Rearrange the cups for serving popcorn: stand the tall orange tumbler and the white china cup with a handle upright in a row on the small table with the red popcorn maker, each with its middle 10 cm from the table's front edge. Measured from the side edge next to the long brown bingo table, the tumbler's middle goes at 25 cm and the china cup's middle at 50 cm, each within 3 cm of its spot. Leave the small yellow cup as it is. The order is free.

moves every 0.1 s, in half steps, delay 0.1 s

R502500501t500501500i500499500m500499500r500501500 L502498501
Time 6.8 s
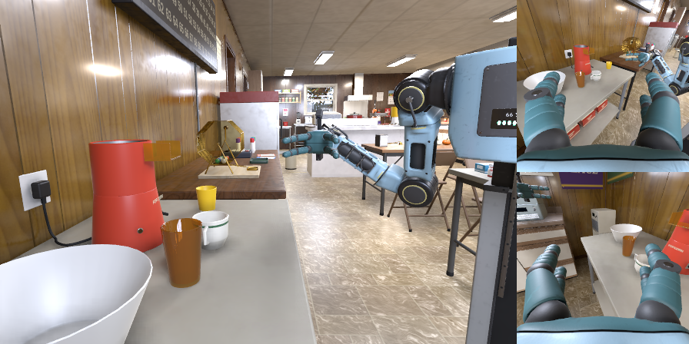C511 R539519444460507409408501540112t519434631i519566631m481566631r481434631e620550462 L570492308441507580580495560112t519566631i519434631m481434631r481566631e661519303

R485506496504502498500t500503501i500496502m500496502r500504502
R457518487511506493500t500508503i500488504m500488504r500512504
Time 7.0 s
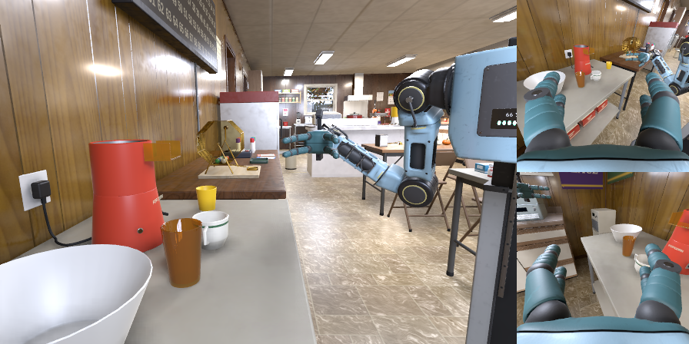C511 R539519444460507409408501540112t519435631i519565631m481565631r481435631e620550462 L570492308441507580580495560112t519566631i519434631m481434631r481566631e661519303

R429530477520512488500t500503501i500495501m500495501r500505501
R407538470528516484500t500506501i500490502m500490502r500510502 L502500501
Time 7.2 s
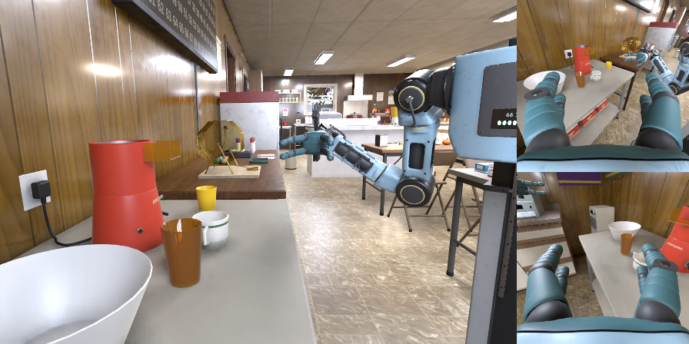C511 R535521443459511410409502542104t519439633i519559634m481559634r481441634e619551463 L570492308441507580580495560112t519566631i519434631m481434631r481566631e661519303

R396542467533520480500t500509502i500485503m500485503r500515503
R393542467536522480500t500496498i500507497m500507497r500493497
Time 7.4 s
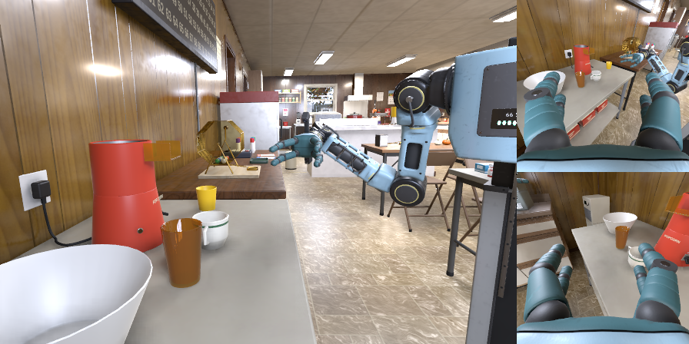C511 R526524440456520413411503546098t519442633i519555634m481555634r481445634e615550465 L570492308441507580580495560112t519566631i519434631m481434631r481566631e661519303

R395542466537524478500e427490532
R396542467537524478500i500513496m500513496r500487496e418486527
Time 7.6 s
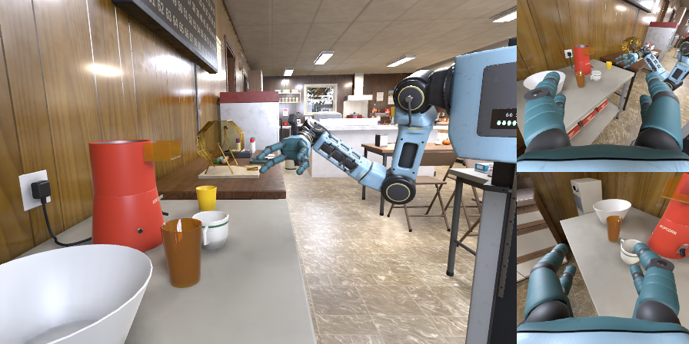C511 R517528437453532418414504551097t519442633i519555634m481555634r481445634e609550468 L570492308441507580580495560112t519566631i519434631m481434631r481566631e661519303

R395542466537524478500
R392542466536524480500
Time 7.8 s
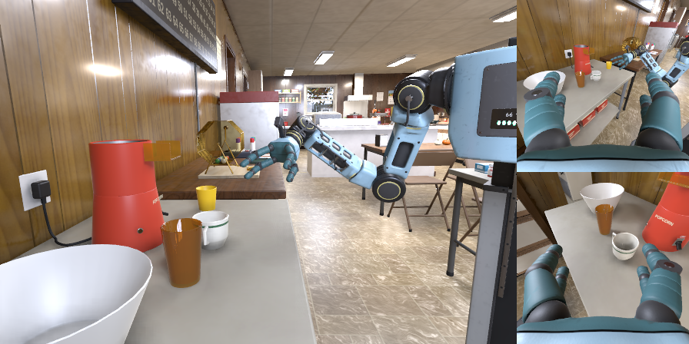C511 R508532434450543425418504557110t519437631i519563632m481563632r481437632e602549471 L570492308441507580580495560112t519566631i519434631m481434631r481566631e661519303

R401540468532520485500
R416534475527516488500
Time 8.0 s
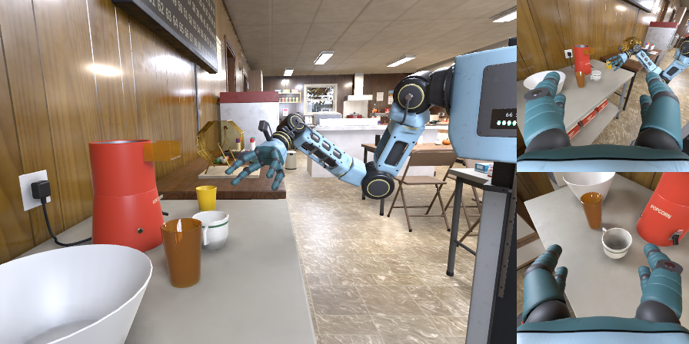C511 R501535432449551431421503561111t519437631i519564631m481564631r481436631e594547473 L570492308441507580580495560112t519566631i519434631m481434631r481566631e661519303

R442522483519512492500
R469510491
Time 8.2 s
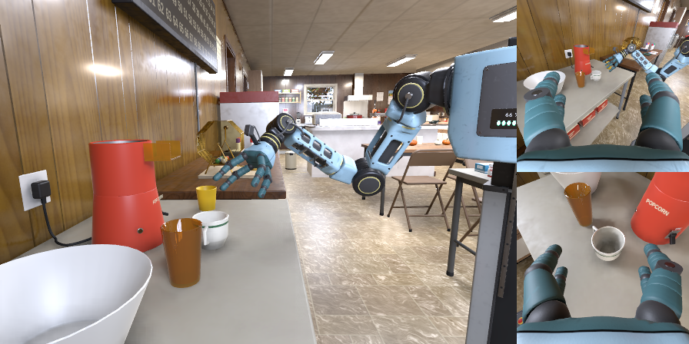C511 R492540430449560439424501565111t519436631i519564631m481564631r481436631e587544474 L570492308441507580580495560112t519566631i519434631m481434631r481566631e661519303

R490502497e486500492
Re496502492
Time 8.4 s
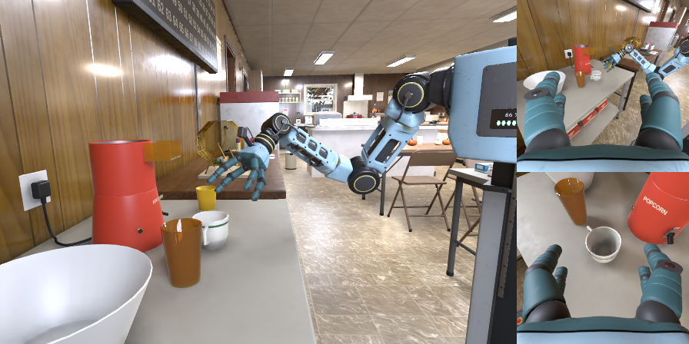C511 R489540429448563442425500567111t519436631i519564631m481564631r481436631e584543475 L570492308441507580580495560112t519566631i519434631m481434631r481566631e661519303

hold
hold
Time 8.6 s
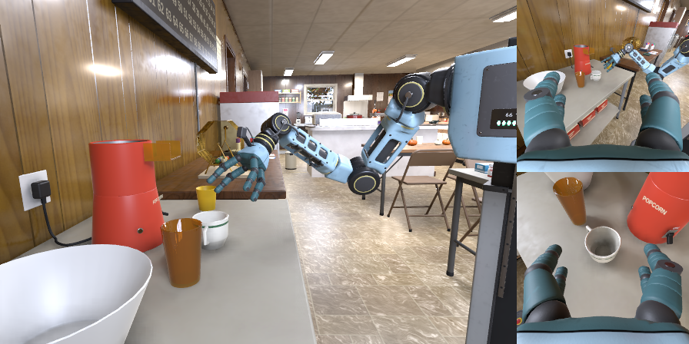C511 R489540429448563442426500567111t519436631i519564631m481564631r481436631e583543474 L570492308441507580580495560112t519566631i519434631m481434631r481566631e661519303

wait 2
R503498500
hold
R506498499
hold
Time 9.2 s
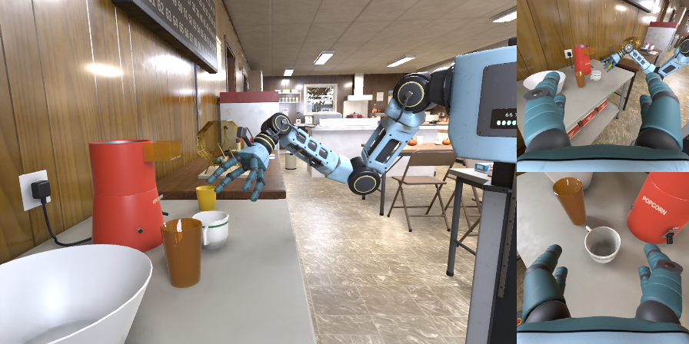C511 R489541429448563442426500567111t519436631i519564631m481564631r481436631e583543474 L570492308441507580580495560112t519566631i519434631m481434631r481566631e661519303

hold
hold
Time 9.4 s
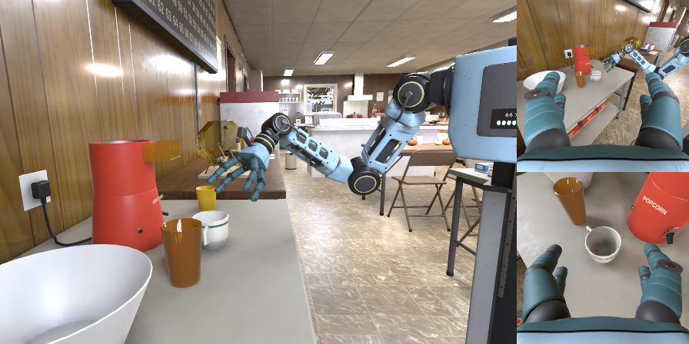C511 R489541429448563442426500567111t519436631i519564631m481564631r481436631e584543474 L570492308441507580580495560112t519566631i519434631m481434631r481566631e661519303

R500500497
R493516489
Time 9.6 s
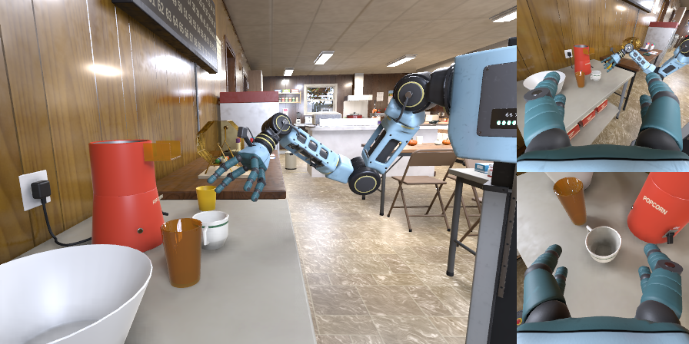C511 R489541429448563442426500567111t519436631i519564631m481564631r481436631e584543474 L570492308441507580580495560112t519566631i519434631m481434631r481566631e661519303

R483538476
R474560462
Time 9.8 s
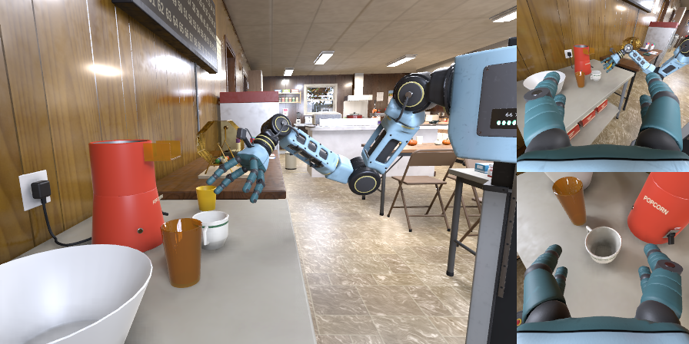C511 R488542428448563442426500567111t519436631i519564631m481564631r481436631e584543473 L570492308441507580580495560112t519566631i519434631m481434631r481566631e661519303

R466574453t500502500i500499500m500499500r500501500e489510469
R464576452t500505501i500494502m500494502r500506502e486510463
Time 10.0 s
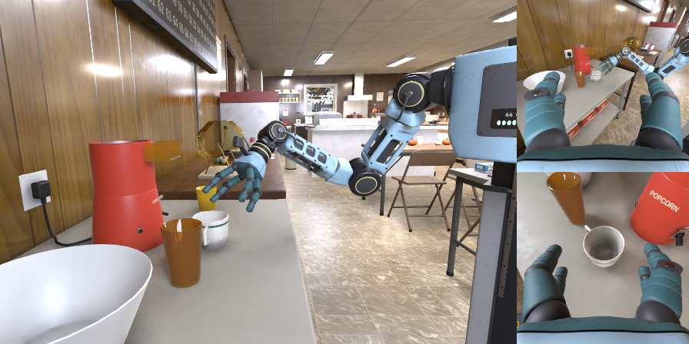C511 R486547425448563442426500567111t519436631i519564631m481564631r481436631e583544472 L570492308441507580580495560112t519566631i519434631m481434631r481566631e661519303

R465570454t500505500i500496500m500496500r500504500
R471554462t500511500i500489500m500489500r500511500
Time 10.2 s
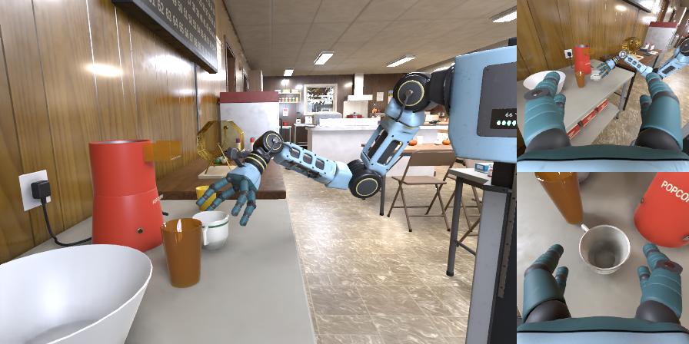C511 R482554420448563442426500567106t519440632i519561632m481561632r481439632e582545469 L570492308441507580580495560112t519566631i519434631m481434631r481566631e661519303

R479540471t500511500i500491499m500491499r500509499
R490524484t500511500i500491499m500491499r500509499
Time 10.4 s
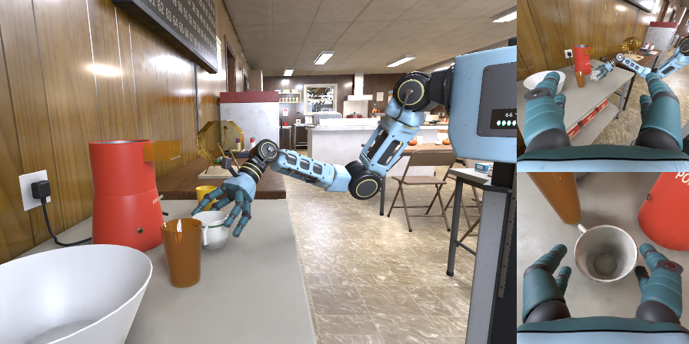C511 R480559417448563442426500567094t519446632i519556632m481556632r481444632e580545467 L570492308441507580580495560112t519566631i519434631m481434631r481566631e661519303

Rt500511499i500490499m500490499r500510499
Rt500510500i500502500m500489500r500511500
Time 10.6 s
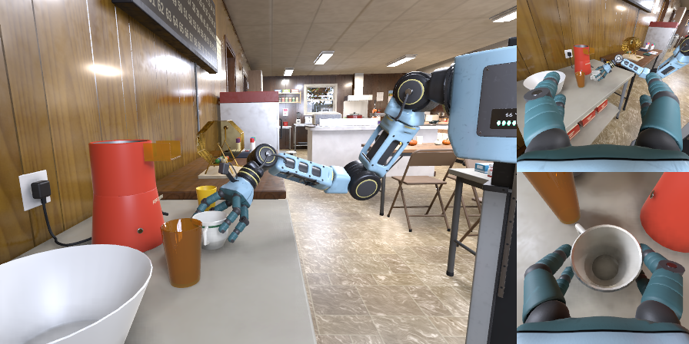C511 R479561416448563442426500567085t519451632i519552631m481552632r481448632e580545466 L570492308441507580580495560112t519566631i519434631m481434631r481566631e661519303

Rt500511500i500504500m500489500r500511500
Rt500499500m500488500r500512500
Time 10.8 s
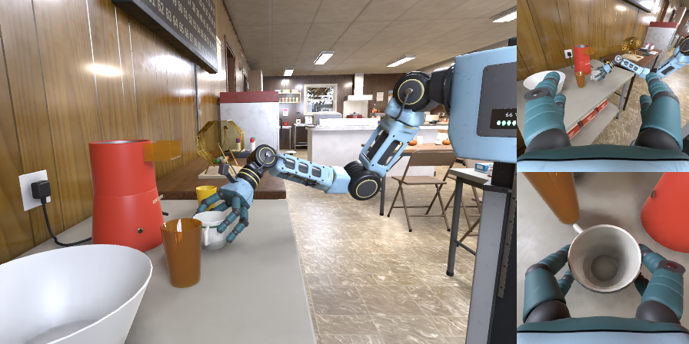C511 R479561416448563442426500567077t519457631i519551631m481545631r481456631e580545465 L570492308441507580580495560112t519566631i519434631m481434631r481566631e661519303

R502496501t500504500i500490501m500493500r500504500
R502488501t500509499i500480500m500485499r500510499
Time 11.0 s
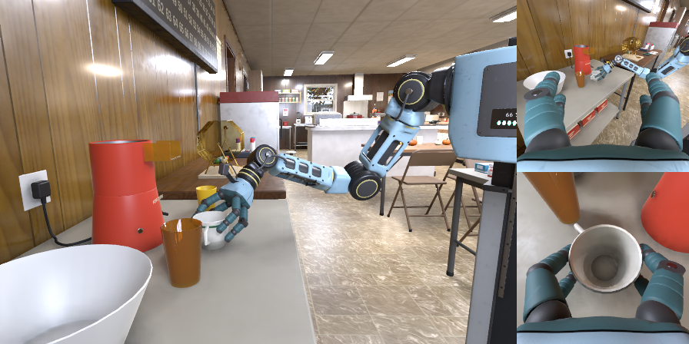C511 R479561416448563442426500567079t519458631i519553631m481545631r481460631e580545465 L570492308441507580580495560112t519566631i519434631m481434631r481566631e661519303

R502476501t500516498i500474499m500479498r500517498
R502458501i500479499m500479498
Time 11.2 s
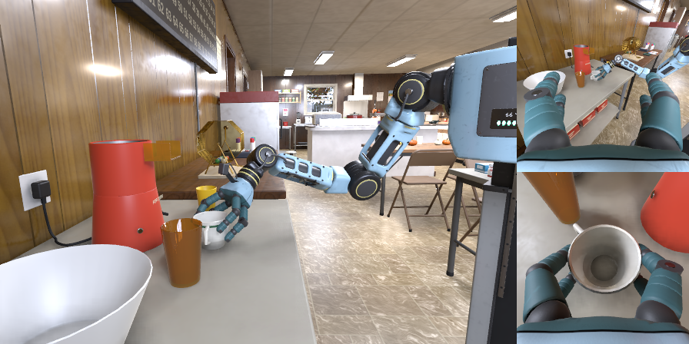C511 R479560416448563442426500567074t519458631i519548632m481543631r481461631e580545466 L570492308441507580580495560112t519566631i519434631m481434631r481566631e661519303

R503448500i500481499
R503456500t500514499e487494497
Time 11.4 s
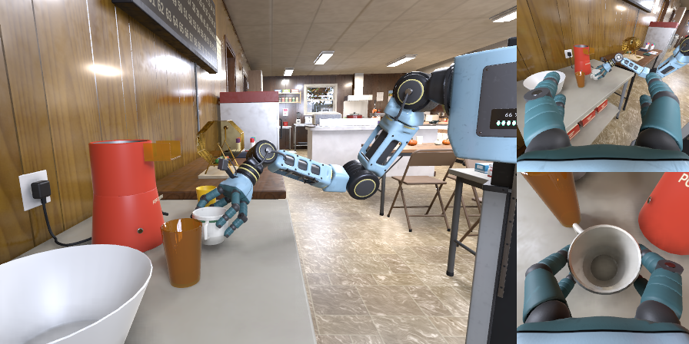C511 R478557416448563442426500567073t519459631i519547632m481543631r481461631e579545466 L570492308441507580580495560112t519566631i519434631m481434631r481566631e661519303

Ri500480499
hold
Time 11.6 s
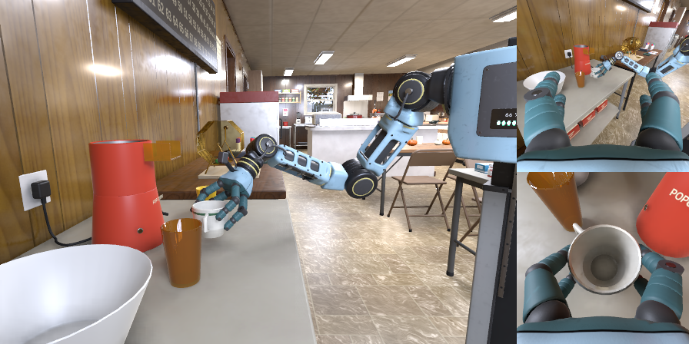C511 R478554416448563442426500567073t519459631i519547631m481543631r481461631e578544466 L570492308441507580580495560112t519566631i519434631m481434631r481566631e661519303

hold
hold
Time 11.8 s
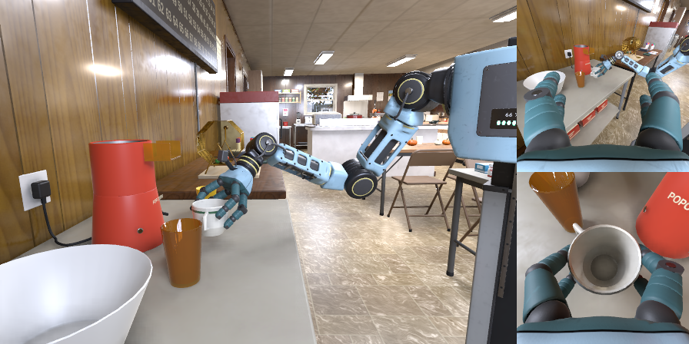C511 R478553416448563442426500567073t519459631i519547631m481543631r481461631e577544466 L570492308441507580580495560112t519566631i519434631m481434631r481566631e661519303

R517496485
R533496467500498500500
R551496448500494500500
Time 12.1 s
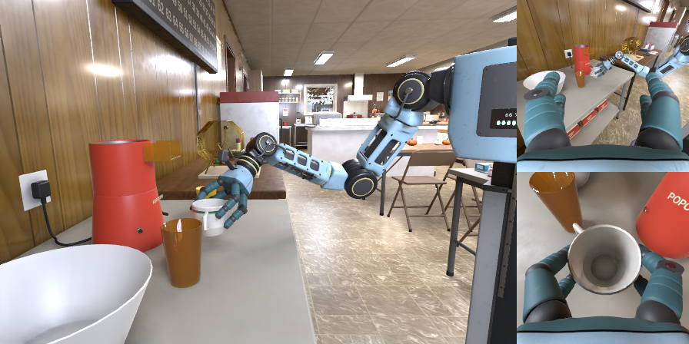C511 R479553415448563442426500567073t519459631i519547631m481543631r481461631e578544466 L570492308441507580580495560112t519566631i519434631m481434631r481566631e661519303

R565496434500492500500e528518484
R572498424497490500500e532520479
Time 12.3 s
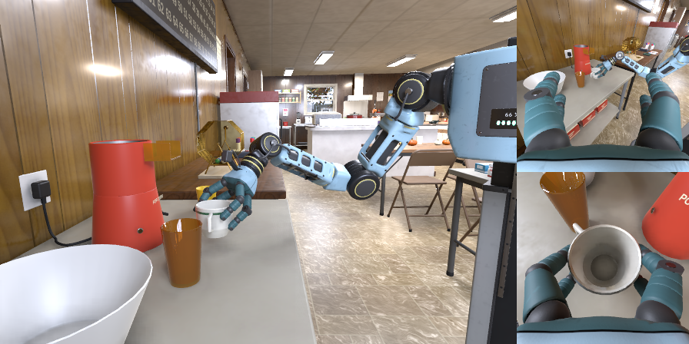C511 R482553411448563442425500566073t519459631i519547631m481543631r481461631e579545465 L570492308441507580580495560112t519566631i519434631m481434631r481566631e661519303

R577500418497490500500e533520477
R573506423500490500500e530518481
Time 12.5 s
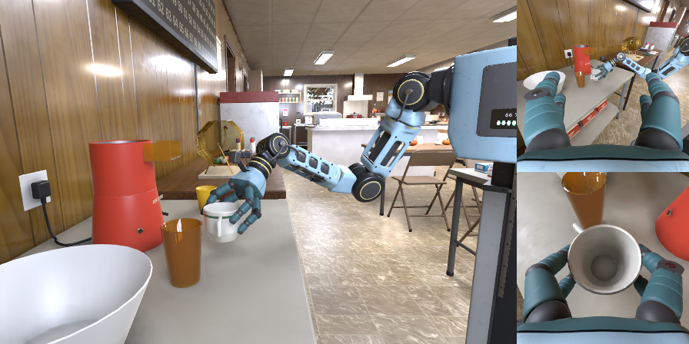C511 R488553405450563441424500564073t519459631i519547631m481543631r481461631e582547464 L570492308441507580580495560112t519566631i519434631m481434631r481566631e661519303

R566512432500492500500e529514482
R552522447
